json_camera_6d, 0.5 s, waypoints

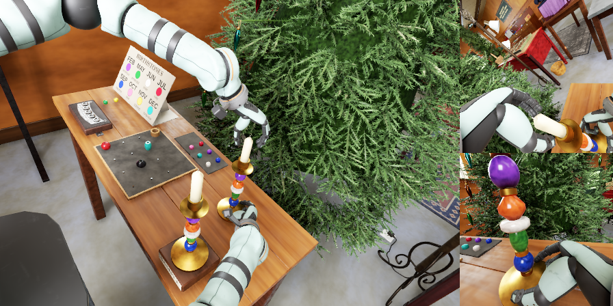R 14 173 806, -58 0 81, 77 -33 55, 37, tips 19 6 104, 17 75 106, 5 37 56. L 47 -27 650, -13 75 65, -98 0 -21, 41, tips 12 -13 105, 20 -66 106, 6 -66 105. Base. Camera 662, 15 -75 -64
{"right": {"position": [0.014, 0.173, 0.806], "rotation": [-0.267, -0.944, -0.196, 0.766, -0.331, 0.551], "gripper": 0.037, "thumb": [0.019, 0.006, 0.104], "index": [0.017, 0.075, 0.106], "middle": [0.005, 0.037, 0.056]}, "left": {"position": [0.047, -0.027, 0.650], "rotation": [0.157, 0.659, -0.736, -0.978, 0.002, -0.207], "gripper": 0.041, "thumb": [0.012, -0.013, 0.105], "index": [0.020, -0.066, 0.106], "middle": [0.006, -0.066, 0.105]}, "base": [0.000, 0.000, 0.000]}

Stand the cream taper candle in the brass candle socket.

{"right": {"position": [0.041, 0.171, 0.766], "rotation": [-0.264, -0.947, -0.184, 0.763, -0.321, 0.561], "gripper": 0.034, "thumb": [0.013, 0.007, 0.104], "index": [0.013, 0.072, 0.106], "middle": [0.005, 0.037, 0.058]}, "left": {"position": [0.039, -0.059, 0.618], "rotation": [0.155, 0.660, -0.735, -0.978, 0.000, -0.206], "gripper": 0.042, "thumb": [0.012, -0.013, 0.105], "index": [0.020, -0.066, 0.106], "middle": [0.006, -0.066, 0.105]}, "base": [0.000, 0.000, 0.000]}
